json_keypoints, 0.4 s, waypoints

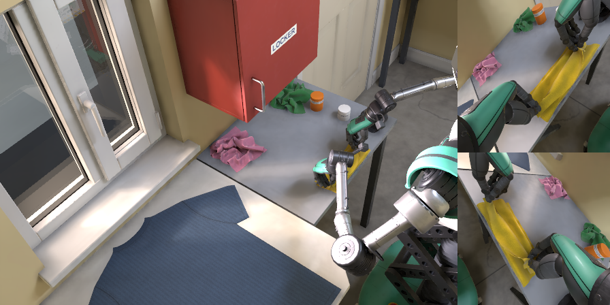R 427 -90 803, -19 0 -98, 87 47 -17, 0, tips 17 47 122, 22 58 126, 3 51 124, -12 49 122, -27 51 109. L 418 115 804, -19 -1 -98, -91 38 17, 0, tips 13 -48 122, 22 -48 125, 3 -52 127, -13 -47 122, -27 -49 110. Base. Camera -88 1105 2169, 48 -48 -73, -77 -63 -9
{"right": {"points": [450.2, -89.2, 920.7, 418.7, -94.4, 804.6, 436.0, -85.1, 801.2], "thumb": [16.9, 47.3, 121.5], "index": [22.4, 57.8, 126.2], "middle": [2.8, 50.6, 123.9], "ring": [-12.4, 48.9, 122.1], "little": [-27.2, 50.6, 109.5]}, "left": {"points": [441.0, 115.2, 921.8, 409.1, 118.3, 805.8, 427.3, 110.7, 802.3], "thumb": [13.4, -48.0, 122.5], "index": [22.0, -48.4, 125.1], "middle": [2.9, -51.8, 126.6], "ring": [-12.9, -47.4, 121.8], "little": [-27.2, -48.6, 109.6]}, "base": [0.0, 0.0, 0.000]}

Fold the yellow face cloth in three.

{"right": {"points": [442.7, -88.4, 912.2, 413.1, -94.0, 795.6, 430.5, -84.7, 792.4], "thumb": [21.1, 80.0, 99.7], "index": [19.5, 32.2, 114.0], "middle": [4.4, 42.2, 119.6], "ring": [-12.4, 49.7, 122.0]}, "left": {"points": [433.1, 114.8, 913.3, 403.3, 118.5, 796.7, 421.8, 110.7, 793.5], "thumb": [21.5, -84.5, 98.5], "index": [17.7, -24.1, 111.6], "middle": [5.3, -36.8, 118.5], "ring": [-12.9, -48.1, 121.7], "little": [-27.5, -49.5, 109.5]}, "base": [-0.2, 0.0, 0.000]}
